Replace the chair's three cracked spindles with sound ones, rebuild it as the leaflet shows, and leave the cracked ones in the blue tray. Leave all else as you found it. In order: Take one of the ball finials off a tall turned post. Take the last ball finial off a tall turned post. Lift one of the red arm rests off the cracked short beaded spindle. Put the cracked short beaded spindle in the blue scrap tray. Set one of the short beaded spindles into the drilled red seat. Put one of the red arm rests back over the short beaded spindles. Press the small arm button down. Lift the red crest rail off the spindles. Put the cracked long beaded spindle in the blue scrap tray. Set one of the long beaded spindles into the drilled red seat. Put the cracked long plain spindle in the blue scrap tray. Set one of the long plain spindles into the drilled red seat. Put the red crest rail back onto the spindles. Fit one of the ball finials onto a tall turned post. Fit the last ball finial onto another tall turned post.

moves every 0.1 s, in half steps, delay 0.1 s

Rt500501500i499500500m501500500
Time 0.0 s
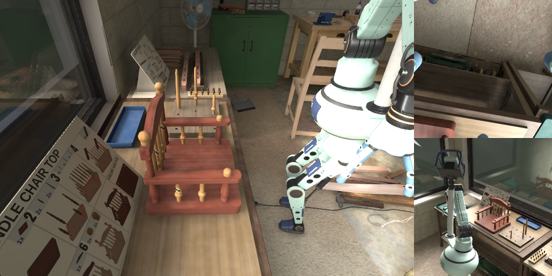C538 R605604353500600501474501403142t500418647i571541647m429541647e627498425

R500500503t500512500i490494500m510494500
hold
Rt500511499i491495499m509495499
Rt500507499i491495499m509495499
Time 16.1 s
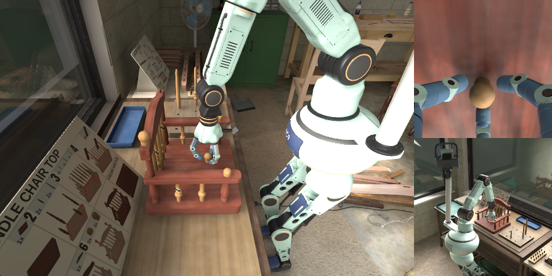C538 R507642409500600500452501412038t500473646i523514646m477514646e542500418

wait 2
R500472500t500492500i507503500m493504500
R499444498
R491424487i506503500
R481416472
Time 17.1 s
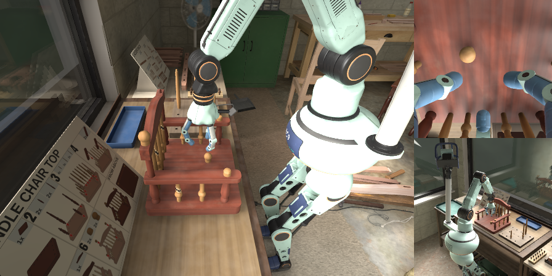C538 R501615400500600501452501412054t500465646i530517647m470518646e557487417

R474416451
R472416453
R465418451
R460422450
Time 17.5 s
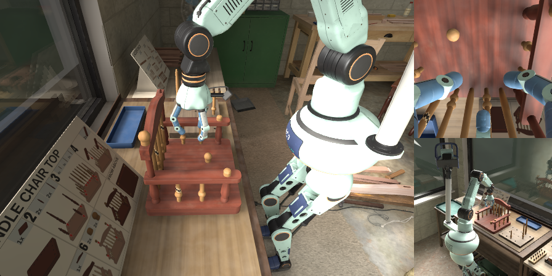C538 R495596389500600501452501412054t500465646i530517647m470518646e561485415

R453428448
R447432448
R444438448
R440438449
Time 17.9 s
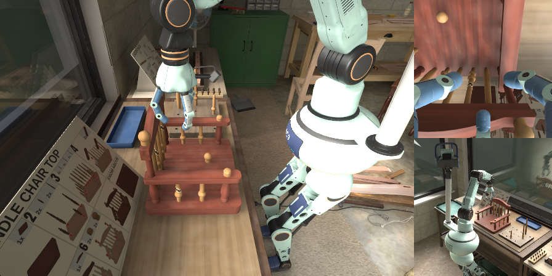C538 R484580378500600501452501412054t500465646i530517647m470518646e557489410

R437440452
R438446453
R447478461
R461512470
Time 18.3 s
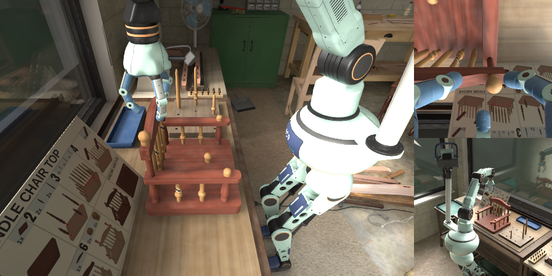C538 R471567368500600501452501412054t500465646i530517647m470518646e548499403

R478536484
R492544497
R498530501
hold
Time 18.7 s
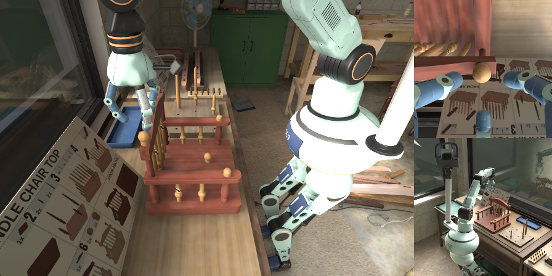C538 R467575365500600501452501412054t500465646i530517647m470518646e545504401

R500502500
hold
hold
hold
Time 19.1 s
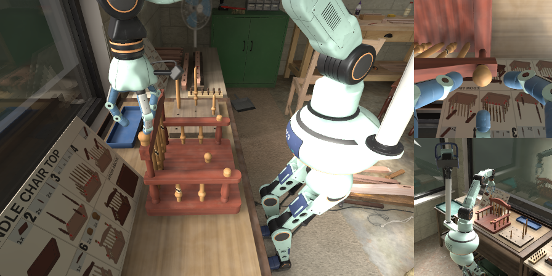C538 R467575365500600501452501412054t500465646i530517647m470518646e545503402

R500522500t500504500i496498500m504498500
R500544500
R498550501t500504500i496498500m504498500
R498540501t500504500i496498500m504497500
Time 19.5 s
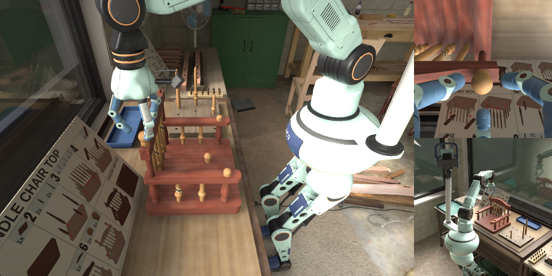C538 R467581365500600501452501412047t500469646i527516647m473516646e544504401

R500524500t500504500i496498500
Rt500504500i496498500m504497500
Rt500504500i496497500m504498500
Rt500504500i496497500m504498500
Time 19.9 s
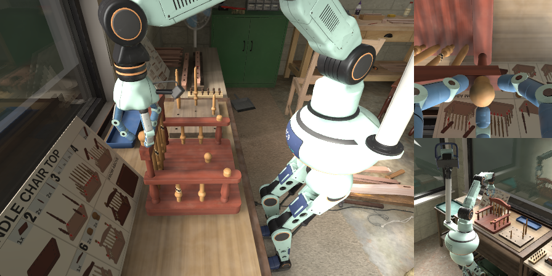C538 R467586365500600501452501412036t500474646i523513647m477513646e543505401

Rt500504500i496497500m504498500
Rt500504500i496498500m504498500
Rt500504500i496498500m504498500
Rt500502500i496498500m504498500
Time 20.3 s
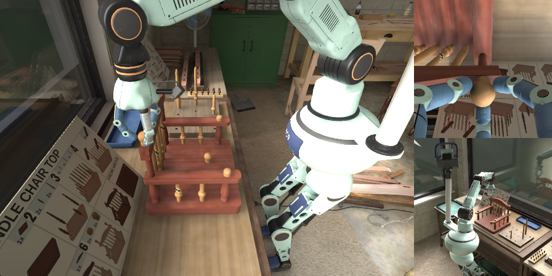C538 R467586365500600501452501412027t500478646i519511647m482511646e543505401

Rt500499500i499500500m501499500
Rt500511495i485492492m514492493
Rt500523488i472484481m527484482
Rt500531481i464479470m535480471
R500498500t500530482i466479471
R501490502
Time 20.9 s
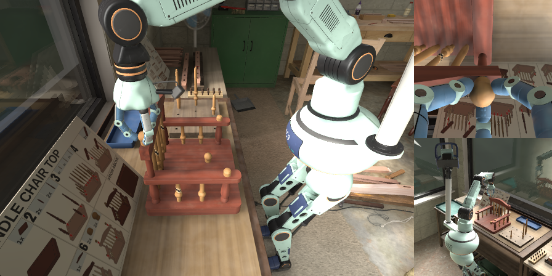C538 R467586365500600501452501412022t500480646i516510646m484510646e543505401

R500482500i467479472m532480473
R500480500
R500482500
hold
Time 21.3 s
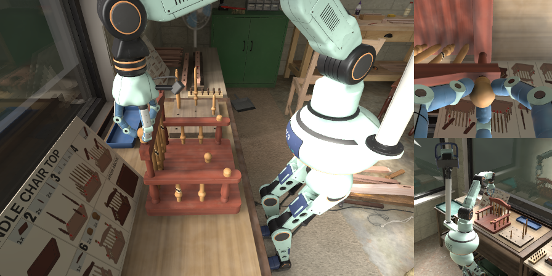C538 R467582365500600501452501412022t500480645i516510646m485510645e544504401

R500498500
hold
hold
R510482505
R522470510
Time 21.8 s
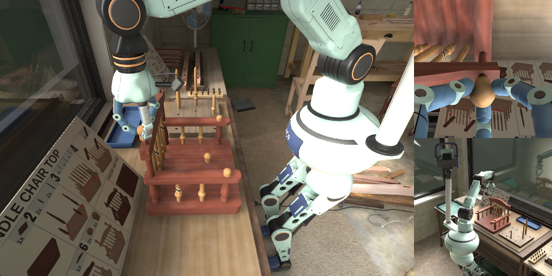C538 R467581365500600501452501412022t500480645i516510646m485510645e545503402

R544500520
R562542528
R571560533i467478472m532479473
R570562535
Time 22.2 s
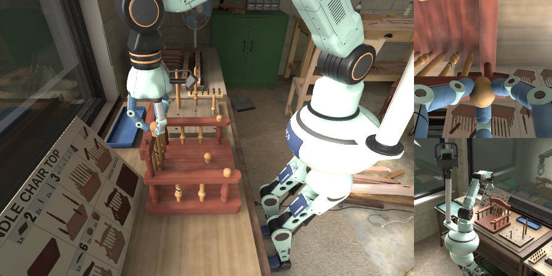C538 R478584370500600501452501412022t500480645i516510646m485510645e553493406

R564570534
R556576534
R550578536
R550578539
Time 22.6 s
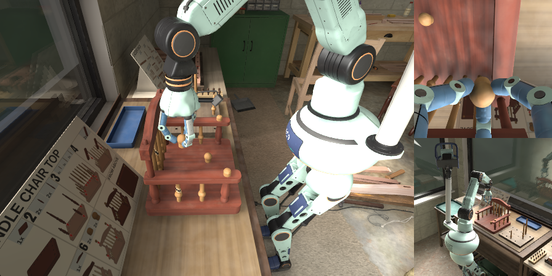C538 R491600377500600501452501412022t500480645i516510646m485510645e556490409

R550578542
R548578543
R547580544i468477472
R543580540
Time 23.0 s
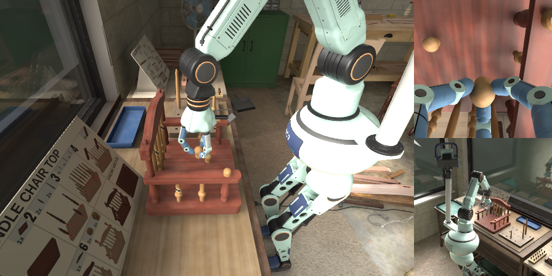C538 R502618386500600501452501412022t500480645i516510646m485510645e554491410

R531580529
R514574517m531479474
R505562506
R501548502
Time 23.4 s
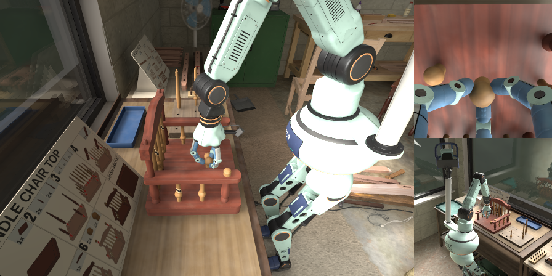C538 R508633392500600500452501412022t500480645i516509646m485509645e549496410

R500536500500500500500
R500526500
R500514500
hold
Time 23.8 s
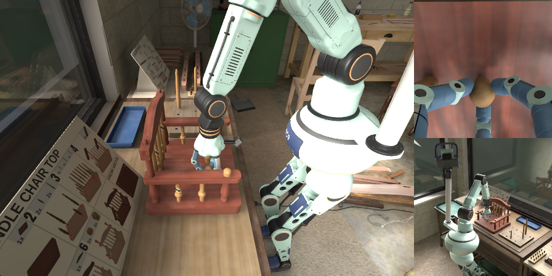C538 R508642392501600501453501412022t500480645i516509646m485509645e544502408

hold
Rt500516493i482487489m517488490
Rt500499500i499500500m501500500
Rt500498500i502501500m498501500
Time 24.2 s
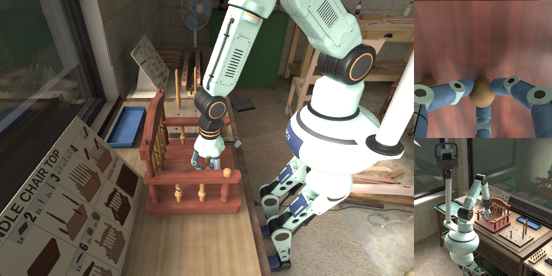C538 R508642392500600501452501412022t500479646i516509646m484510645e544502408

Rt500496500i503502500m497502500
Ri503501500
Ri502501500m498501500
Ri503502500m497502500
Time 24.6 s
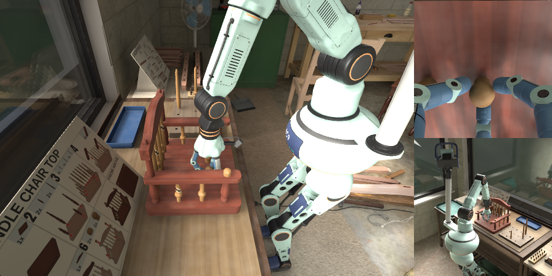C538 R508642392500600501452501412030t500475646i520511646m481512646e544502408

Rt500499500i503502500m496502500
Rm497501501
Rt500499501m498501501
Rt500499501m498500501
Ri501500500m499500500
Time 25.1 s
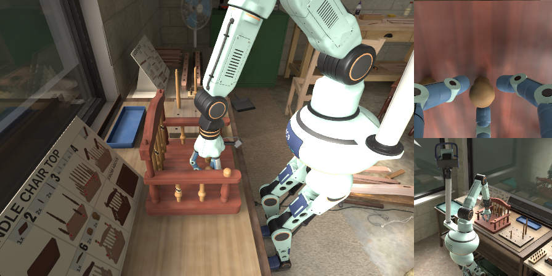C538 R508642392500600501452501412037t500473647i523513646m477513647e544502408

hold
R500484500t500488500i511506500m490506500
R500456500t500476500i521512500m480512500
R500432503500514500500t500471500i526515500m474515500
R499424511500540500500i519511500
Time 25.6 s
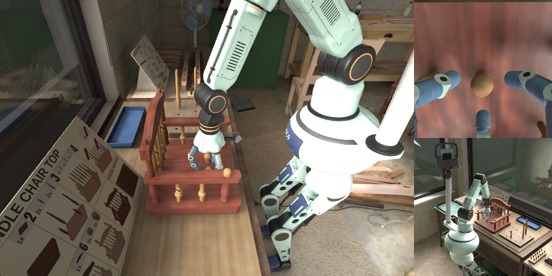C538 R508633392500600501449501414077t500452647i540523647m461523647e549496410

R497426508500558500500
R495436497500564500500
R493444480500566500500
R495446464500566500500
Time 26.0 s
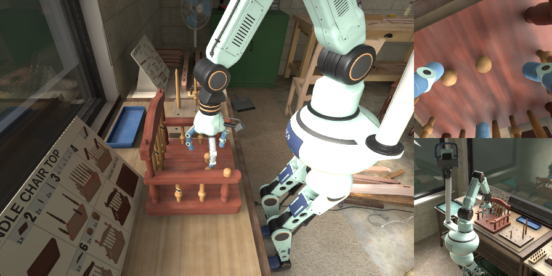C538 R507619391500600501416500446099t500442647i550529647m450529647e557488413

R496448453499562498500
R495452446499560498500
R493458443499562498500
R490464443499564498500
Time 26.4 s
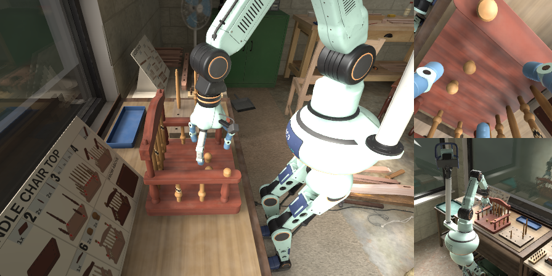C538 R506608380500600501400500491100t500442647i550529647m450529647e561486410

R490466445499562498500
R491464447499562498500
R495480454500554500500
R495508464500544500500
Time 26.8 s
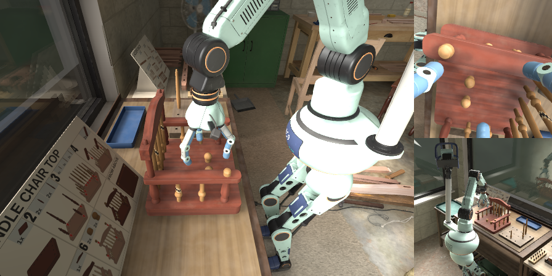C538 R504601369501600501407500536100t500442647i550529647m450529647e562487406

R497534476500528500500
R499550490500512500500
R500542497
R500522500
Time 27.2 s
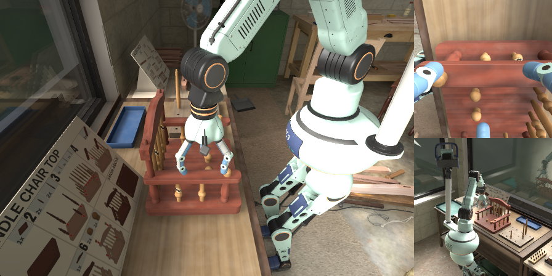C538 R503610366501600501412500548100t500442647i550529647m450529647e558491402

hold
hold
hold
R500522500
R500544500
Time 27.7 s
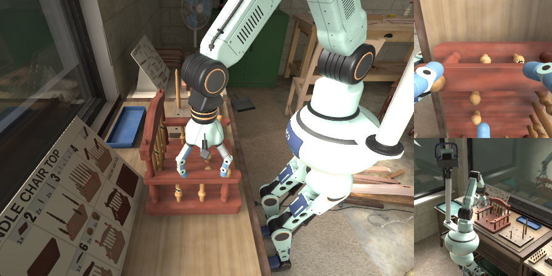C538 R503611366500600501412500548100t500442647i550529647m450529647e557492401

R498550501
R498540501
R500524500
hold
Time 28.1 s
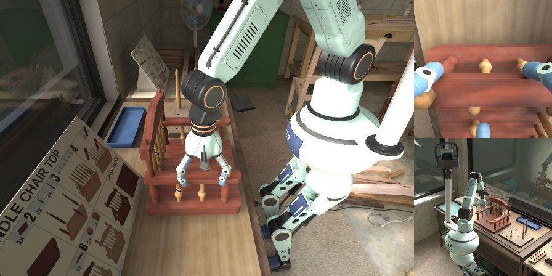C538 R503621366501600501412500547100t500442647i550529647m450529647e553496399

hold
hold
Rt500509500i492496500m517490500
Rm515491501
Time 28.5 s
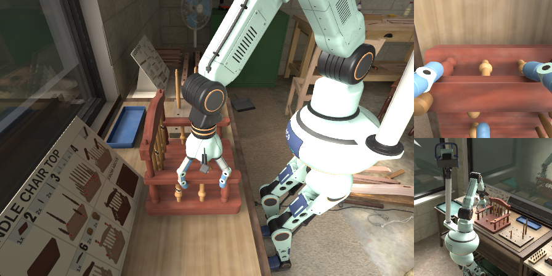C538 R503621366501600501412500547096t500444647i549528647m452528647e553496399

Ri493496500m515492501
Rm513493501
Ri497498500m513493500
Ri496498500m513492499
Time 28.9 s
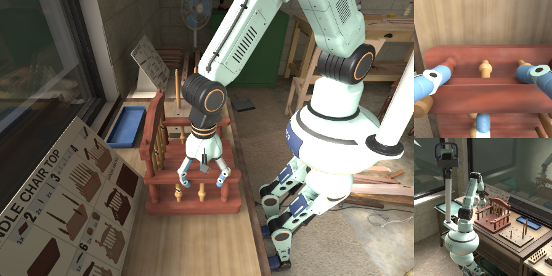C538 R503621366501600501412500547072t500451647i543524647m471517648e553496399

Ri496498500m509494499
Ri496499500m508495499
Rt500501499m512493496
Ri496502499m515491494
Rt500502499i496503499m518490492
Rt500503499i496504499m518490492
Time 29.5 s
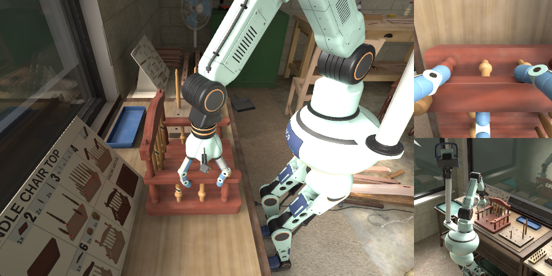C538 R503621366501600501412500547067t500450646i543523646m477513648e553496399

R500496500t500504500i495505500m518491492
R500484500
R500470500
R500464500
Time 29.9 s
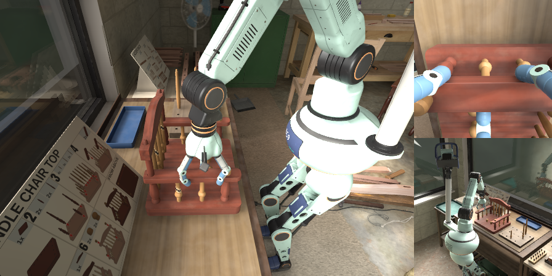C538 R503618366501600501412500548067t500451646i543524647m478514648e554495400

R500466500
R500478500
R502492499
hold
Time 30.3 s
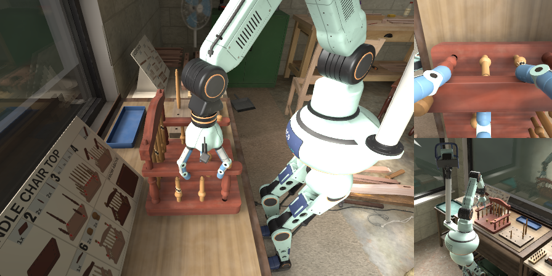C538 R503613366501600501412500548067t500451646i543524647m478514648e556492401

hold
R500500497500502500500
R499500480500516500500
R497500460500532500500
